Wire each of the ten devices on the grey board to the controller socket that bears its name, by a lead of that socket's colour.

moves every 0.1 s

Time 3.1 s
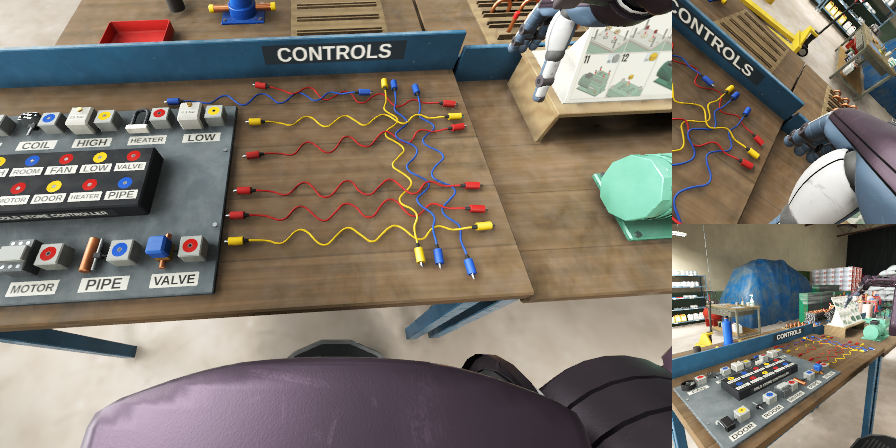C562 R561563339500600500501500600080t513490603i518589604m503590605r489590602l476588586e605526264 E500562

R499477499e500480499
R499481500e501482500
R499480500e501480500
R499478500e501478499
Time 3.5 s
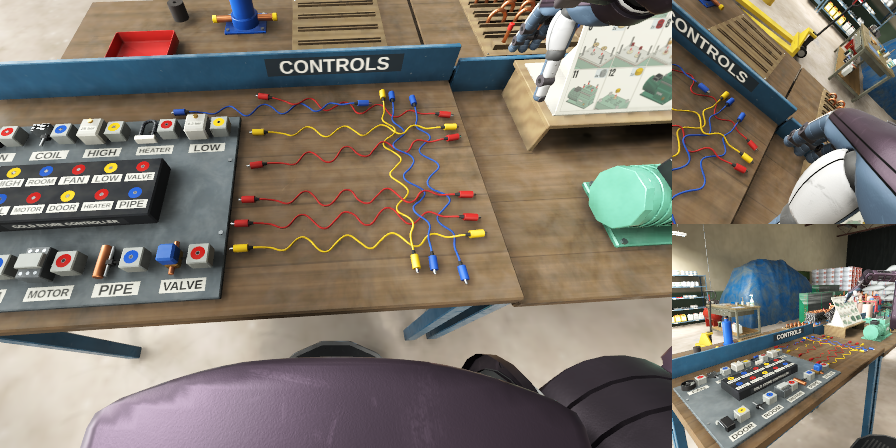C562 R561564339500600500501500600080t513490603i518589604m503590605r489590602l476588586e605527264 E500562

R498479499e501478499
R498486499e501483499
hold
hold
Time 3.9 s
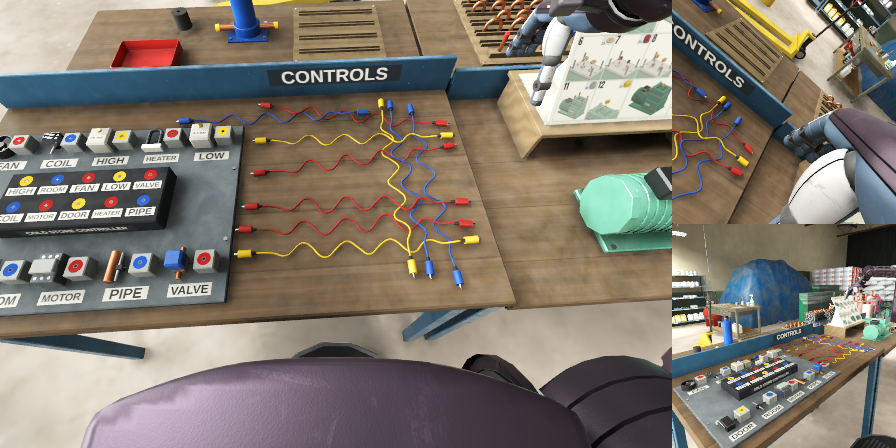C562 R561565339500600500501500600080t513490603i518589604m503590605r489590602l476588586e605526264 E500562

hold
hold
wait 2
Ri499500500m500492500r500497501
Ri497500500m500471494r500480500l501490505
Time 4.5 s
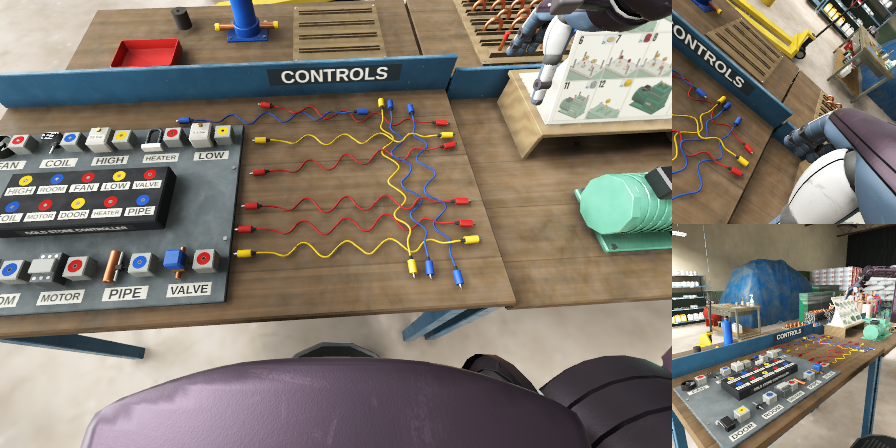C562 R560565339500600500501500600080t513490603i518589604m503588605r489590602l476588586e605526264 E500562

Ri496500500m501453476r501451484l504464503
Ri496500500m502457464r502449462l506447484
Rm502476467r502466457l505456462
Rm501492481r501490468l502480462
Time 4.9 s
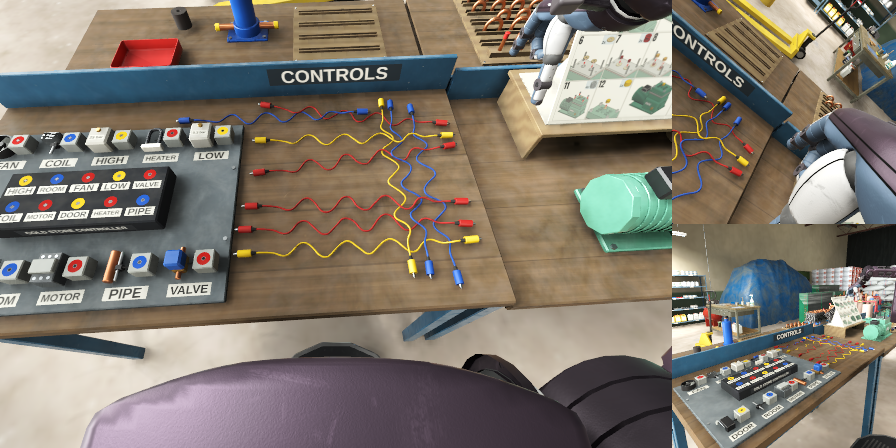C562 R560565339500600500501500600061t513490603i513588604m505538573r491535570l482535573e605526264 E500562

Rm500498492
Rm500499495r500500496l500501495
Rr500500498l501500498 B501501500
Rm500500498 B504507501
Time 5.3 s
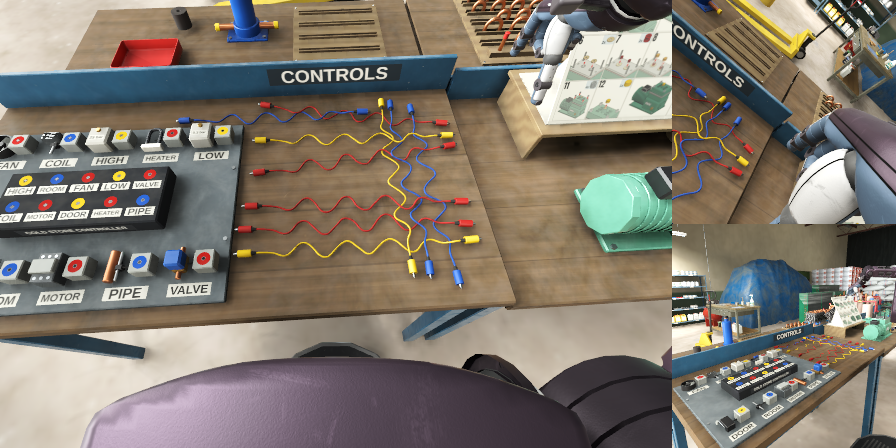C562 R560565339500600500501500600060t513489603i513588604m505536563r491534557l482532552e605526264 E500562

B511517502
Rl500500499 B518529504
B524538505
B529546506
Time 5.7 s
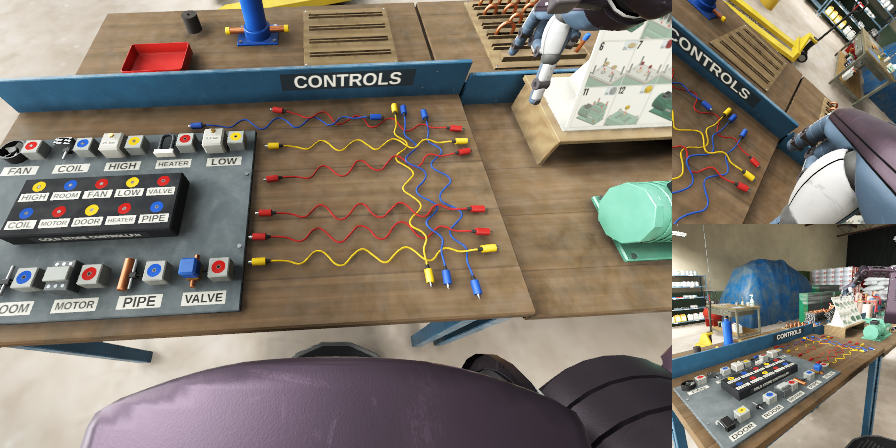C562 R560565339500600500501500600060t513489603i513588604m505536563r491534555l482532551e603525265 E500562

B533552506
B535556507
B535557507
B534556507
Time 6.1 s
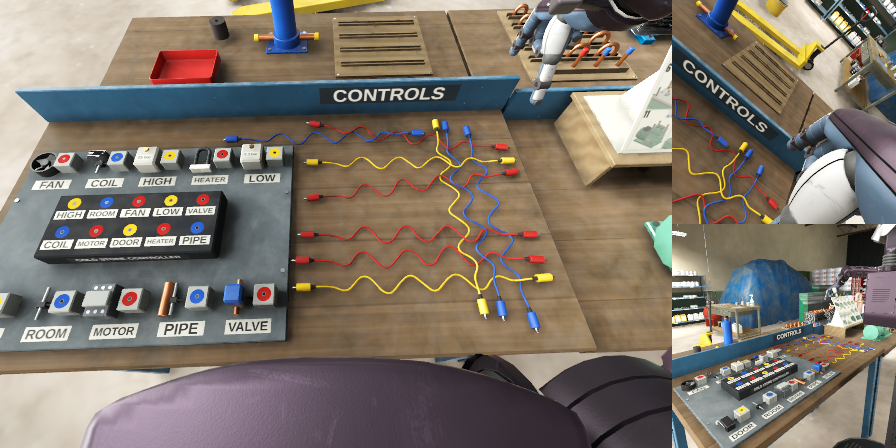C562 R560565339500600500501500600060t513489603i513588604m505536563r491534555l482532551e604525264 E500562

B531551507
B528545506
B524538505
B518528503
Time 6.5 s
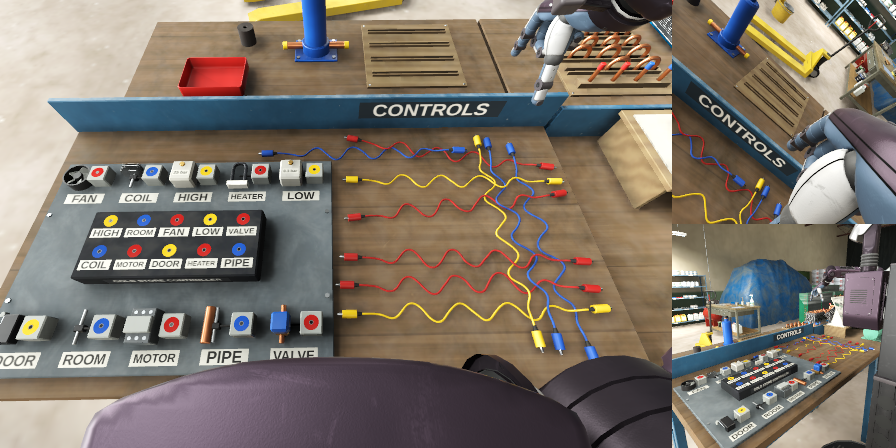C562 R561565338500600500501500600060t513489603i513588604m505536563r491534555l482532551e606526263 E500562

B511518502
hold
hold
hold
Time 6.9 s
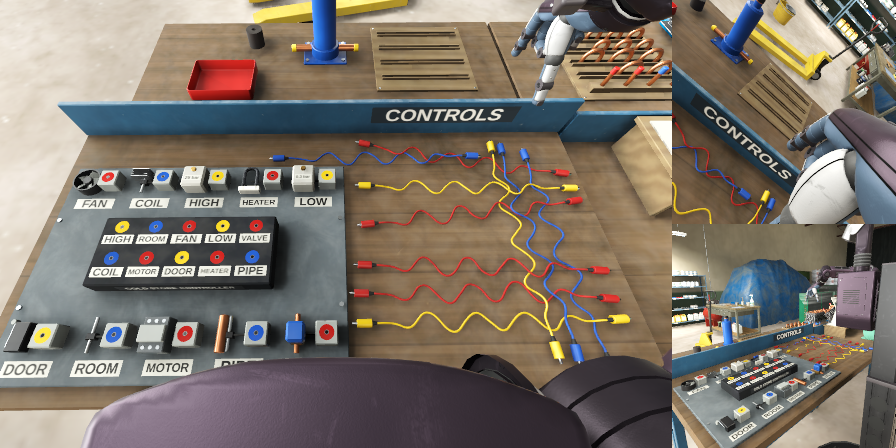C562 R561565338500600500501500600060t513489603i513588604m505536563r491534555l482532551e606526263 E500562

hold
hold
hold
hold
